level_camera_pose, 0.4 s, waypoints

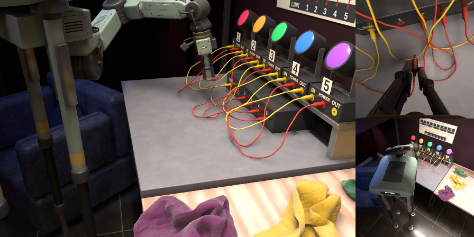R 117 397 1191, 19 98 -1, -1 0 -100, 12. Base. Camera 516, 0 44 90, 100 0 0
R529599548519598499499500400012 B500500500

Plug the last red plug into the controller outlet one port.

R540614553519598504521500402000
